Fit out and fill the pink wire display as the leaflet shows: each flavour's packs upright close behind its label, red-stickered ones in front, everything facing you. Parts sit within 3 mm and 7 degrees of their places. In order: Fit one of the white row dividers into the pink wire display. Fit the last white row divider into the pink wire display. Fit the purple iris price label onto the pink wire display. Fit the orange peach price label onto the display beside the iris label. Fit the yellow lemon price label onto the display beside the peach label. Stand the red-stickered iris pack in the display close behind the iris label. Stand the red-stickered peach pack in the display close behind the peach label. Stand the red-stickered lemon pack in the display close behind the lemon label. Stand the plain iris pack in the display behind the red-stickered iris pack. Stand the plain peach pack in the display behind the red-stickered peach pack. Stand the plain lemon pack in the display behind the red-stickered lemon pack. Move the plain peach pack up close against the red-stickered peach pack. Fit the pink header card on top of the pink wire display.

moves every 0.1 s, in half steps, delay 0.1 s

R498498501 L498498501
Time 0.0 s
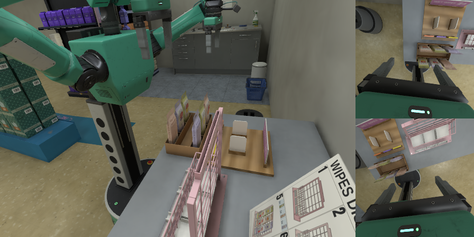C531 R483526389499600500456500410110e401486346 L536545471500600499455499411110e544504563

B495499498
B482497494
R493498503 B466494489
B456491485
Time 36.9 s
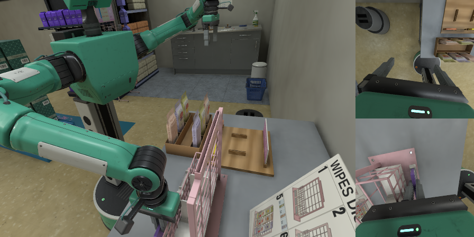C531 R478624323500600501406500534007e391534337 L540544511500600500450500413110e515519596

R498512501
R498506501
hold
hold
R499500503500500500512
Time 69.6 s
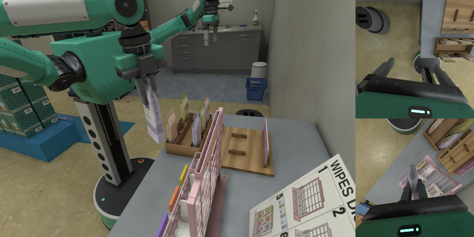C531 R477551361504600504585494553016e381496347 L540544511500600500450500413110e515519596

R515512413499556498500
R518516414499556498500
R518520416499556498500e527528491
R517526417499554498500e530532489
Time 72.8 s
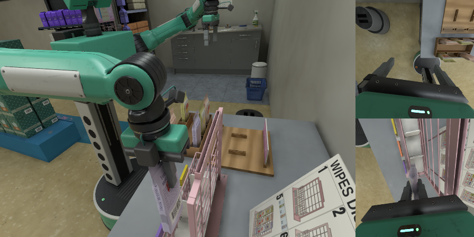C531 R487576319507600498594493466016e392515341 L540544511500600500450500413110e515519596

hold
hold
hold
R505504507499500498500
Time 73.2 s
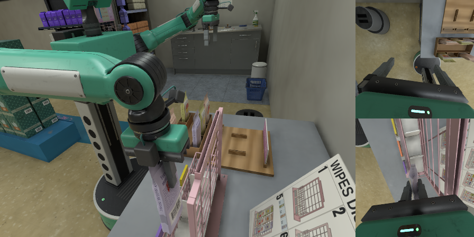C531 R487576319507600498594493466016e392515341 L540544511500600500450500413110e515519596

R510514509498498494500
R509532507
R504548505
R501566502499500498500
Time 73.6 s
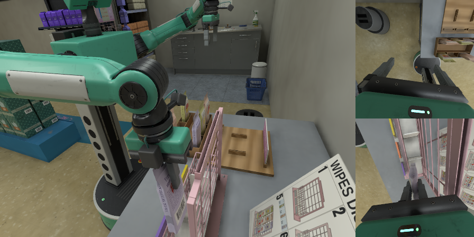C531 R489580320509600497594490467016e392516341 L540544511500600499450500413110e515519596

R498578501
R498570501
R498554501
R497536503
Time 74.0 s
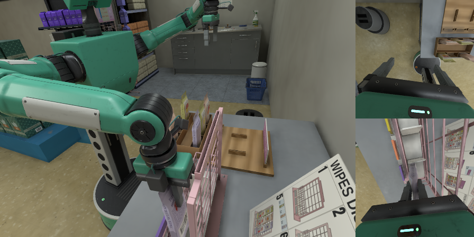C531 R490596320510599497594490467016e393522339 L540544511500600500450500413110e515519596

R497524503
R498510501500500500497
hold
hold
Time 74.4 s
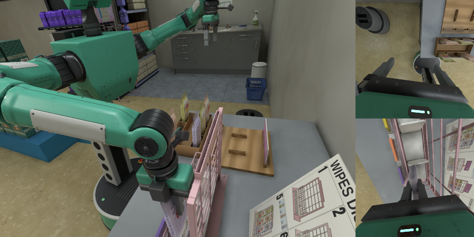C531 R490602320510599497594490467015e394525339 L540544511500600500450500413110e515519596

hold
hold
hold
R498498501500500500517
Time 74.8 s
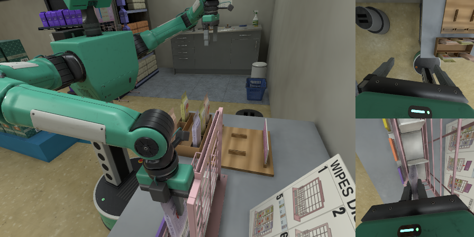C531 R490602320510599497594490467015e394525339 L540544511500600500450500413110e515519596

hold
hold
hold
hold
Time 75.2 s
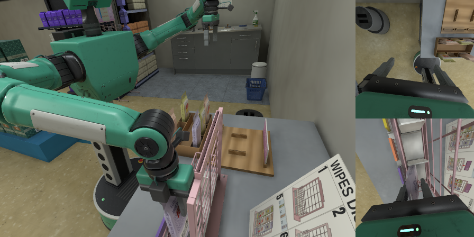C531 R490602320510599497594490467032e394525339 L540544511500600500450500413110e515519596

hold
hold
hold
hold
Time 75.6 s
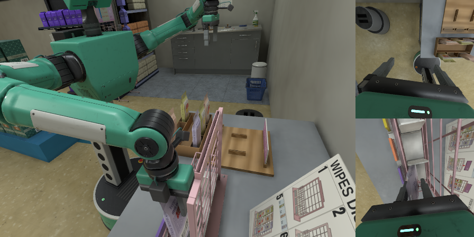C531 R490602320510599497594490467032e394525339 L540544511500600500450500413110e515519596

R491498504
R487496506500500500504
R489486505
R494474502500500500504e502486504
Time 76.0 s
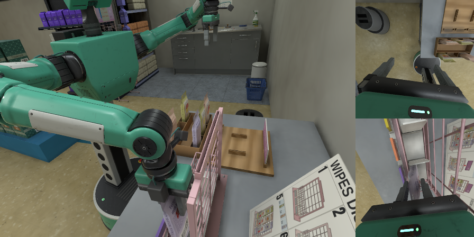C531 R489602320510599497594490467033e393525339 L540544511500600500450500413110e515519596

R498466501
R499458503
R499442503
R497432503
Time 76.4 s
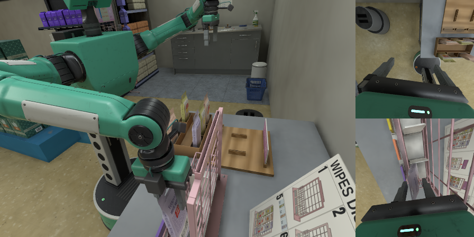C531 R488595320510599497594490467041e392521339 L540544511500600500450500413110e515519596

R499444509
R502464519
R511482545
R517492575
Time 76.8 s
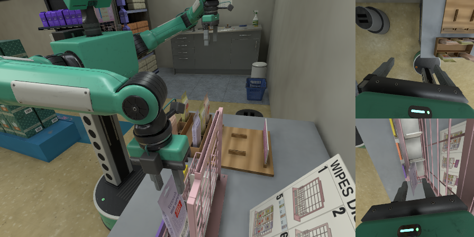C531 R488584322510599497594490467041e391517340 L540544511500600500450500413110e515519596

R522498597e524480511
R524498607e532478514
R524500612501500502500e540480518
R524500612502500504500
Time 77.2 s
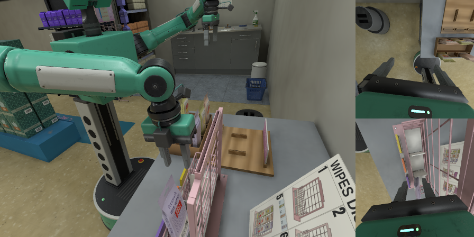C531 R492583338510599497594490467041e394513342 L540544511500600500450500413110e515519596

R526500611
R526500611501500502500
R523498610501500502500
R523498610503500503500e560482533
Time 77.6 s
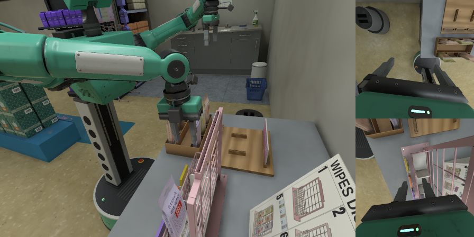C531 R499584365507600497594492467041e404510347 L540544511500600500450500413110e515519596

R525498609503500503500
R527498608
R525498609501500502500
R526498611
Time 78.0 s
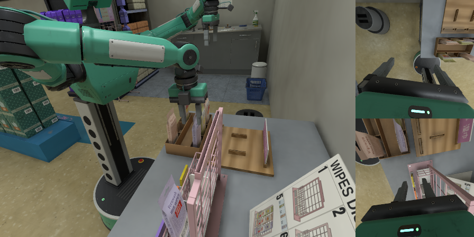C531 R504584388505600498594495467041e417506354 L540544511500600500450500413110e515519596

R525496609501500502500
R526496611503500503500
R525498609e568494562
R527498608501500502500
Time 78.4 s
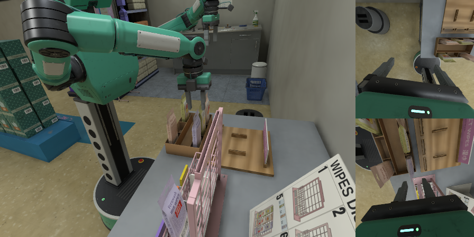C531 R510584412503600499594497466041e431503365 L540544511500600499450499413110e515519596

R526498606501500502500
R529500607501500502500
R528500606
R527502604503500501500
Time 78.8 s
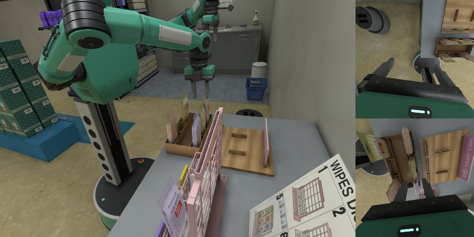C531 R517584436501600499594499466041e445502380 L540544511500600499450499413110e515519596

R524504592
R522508576
R513512546
R504512520
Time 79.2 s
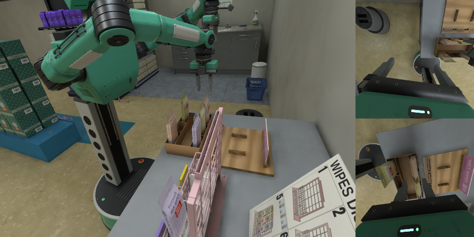C531 R523585456500600500594500466041e455505395 L540544511500600499450499413110e515519596

R500508504
hold
hold
R496498500
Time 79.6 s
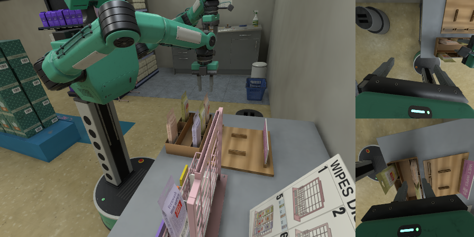C531 R524587459500600500594500466041e457506397 L540544511500600500450500413110e515519596

hold
hold
hold
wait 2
R497510499
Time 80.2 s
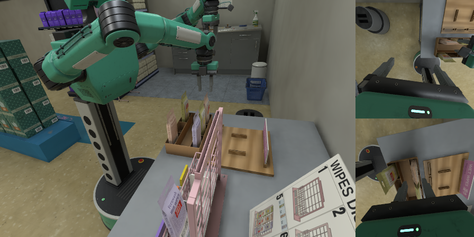C531 R523587459500600500594500466041e457506397 L540544511500600499451499413110e515519596

R497528499498498501497
R497552499499498503500
R497570499501500502497
R497578499500500500500
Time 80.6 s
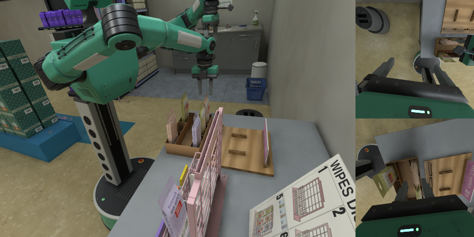C531 R523592459499600500594501467038e458509398 L540544511500600499450499413110e515519596

R497576499499500498497
R496556500
R496536500
R497516499
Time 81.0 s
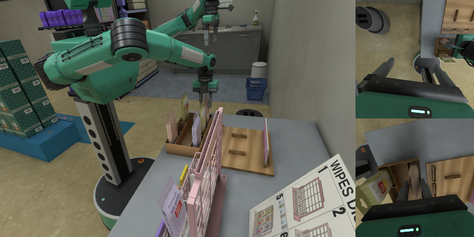C531 R523609459499600500594501467032e461517398 L540544511500600499450499413110e515519596

hold
hold
R497498499500500500497
hold
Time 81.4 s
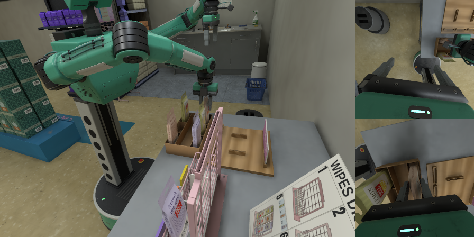C531 R523611459499600500594501467032e462519398 L540544511500600499450499413110e515519596

R496498500500500500497
hold
R497498499500500500497
hold
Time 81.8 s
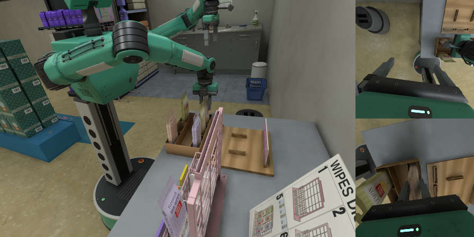C531 R523611459499600500594501467024e462519398 L540544511500600499450499413110e515519596

R498498501500500500497
hold
R497498499500500500497
hold
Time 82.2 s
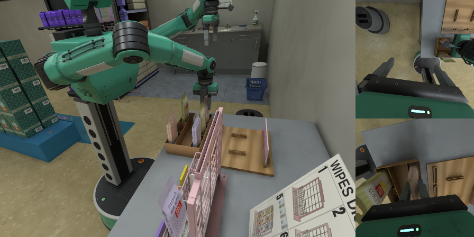C531 R524611459499600500594501467020e462519399 L540544511500600499450499413110e515519596

R497498499500500500497
hold
R496498500502500499497
hold
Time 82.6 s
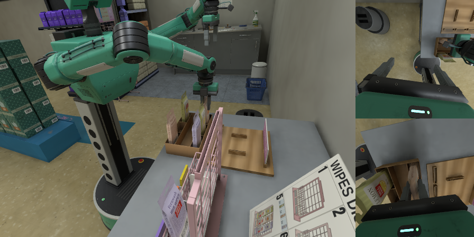C531 R524611459499600500594501467017e462519399 L540544511500600499450499413110e515519596

R497498499
hold
hold
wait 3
R497498499500500500497
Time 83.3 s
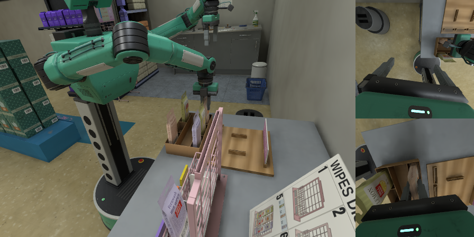C531 R523611459499600500594501467017e462519398 L540544511500600499450499413110e515519596

R497496499
R497484499
R497468499
R496440500
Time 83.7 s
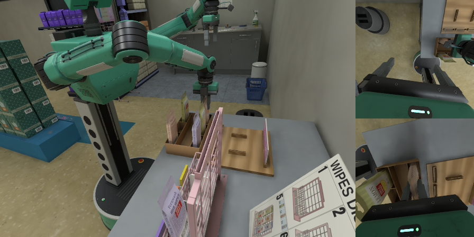C531 R524610459499600500594501467016e462518398 L540544511500600499450499413110e515519596

R496416502
R501398502500496500500
R507390501500488500500
R519394498500474500500
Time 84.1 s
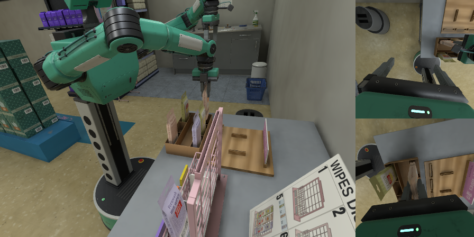C531 R524591459499600500595501469015e459510398 L540544511500600499450499413110e515519596

R528404494498462501500
R533422480499452503500
R527438462499446503500
R516454441501446502500
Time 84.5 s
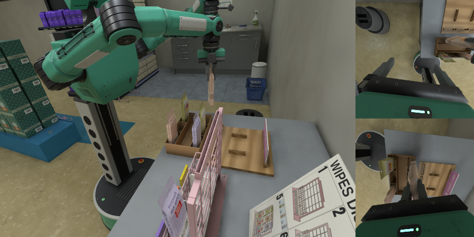C531 R530574458498600500600502494015e457505400 L540544511500600499450499413110e515519596

R504466429500446500500
R494474424498444501500
R486480426498444501500
R481482425498446501500
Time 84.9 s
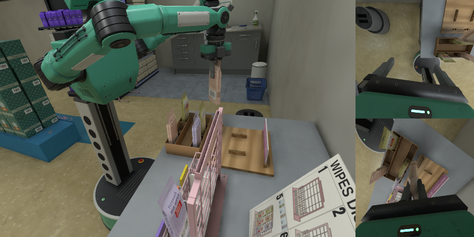C531 R532566442498600499592503539015e454506392 L540544511500600499450499413110e515519596

R478486424498446501500
R476486423498444501500
R475488426499444503500
R473490427499446503500
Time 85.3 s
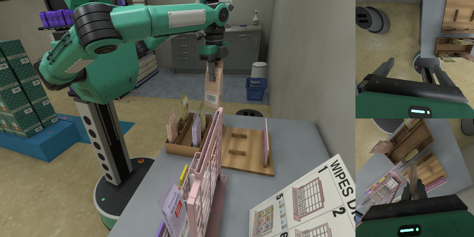C531 R528563426498600497569503573016e448507381 L540544511500600499450499413110e515519596

R473492427498446501500
R472492425498446501500
R470492426498446501500
R468494426498444501500
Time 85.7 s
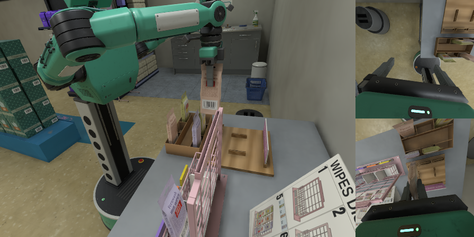C531 R523562410499600496535504594016e440508370 L540544511500600499450499413110e515519596

R468496426498444501500e461508460
R469498428498446501500
R469498428498446501500
R469500428498446501500
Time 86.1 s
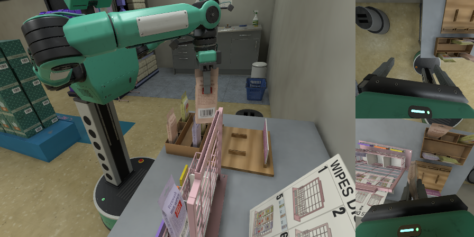C531 R517561394501600495494505600016e430510361 L540544511500600499450499413110e515519596

R468502426498446501500
R468502426498444501500
R467504427498444501500
R467506429500446500500
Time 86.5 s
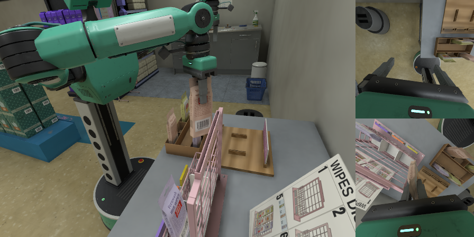C531 R511562380503600495459506591016e421514352 L540544511500600499450499413110e515519596

R467508429500446500500
R467510429500444500500
R467514429497444499500
R467520423497446499500e456518478
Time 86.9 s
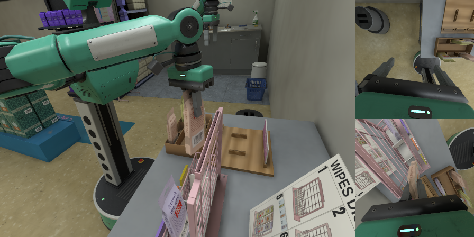C531 R504564363506600497423506564016e410519346 L540544511500600499450499413110e515519596

R465526417500450500500
R466530421500464500500
R471536432500476500500
R480532459
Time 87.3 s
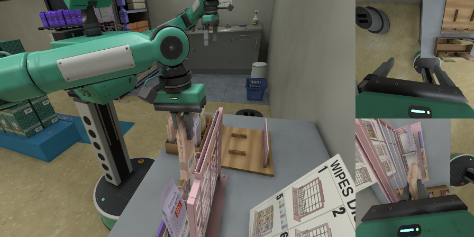C531 R498571346507600499407507536016e401524341 L540544511500600499450499413110e515519596

R489524481
hold
R498500501
hold
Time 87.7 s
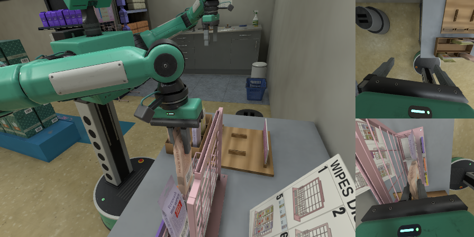C531 R496575342507600499406507534016e398527339 L540544511500600500450500413110e515519596

hold
R498498501500498500500
hold
hold
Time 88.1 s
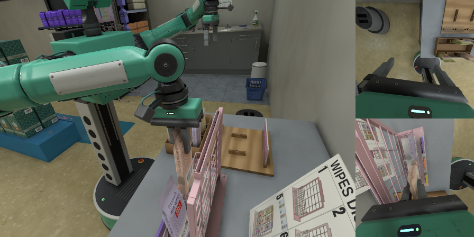C531 R496575342507600499406507533016e398527339 L540544511500600500450500413110e515519596

hold
hold
hold
R501508502501500497500
